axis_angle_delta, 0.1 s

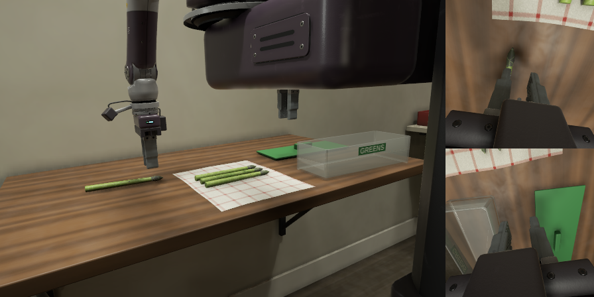R 432 -195 150, 1 0 -100, 100 0 1, 30. L 492 203 59, 0 -1 -100, -100 7 0, 26. Base. Camera -251 383 250, 86 -45 -22, -47 -88 -4

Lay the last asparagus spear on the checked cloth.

right position: 0.0 0.0 0.0; rotation: -0.98 0.19 -0.01 0.1
left position: 1.0 4.0 -0.1; rotation: 0.41 -0.20 -0.89 1.1
base: 0.0 0.0 0.0
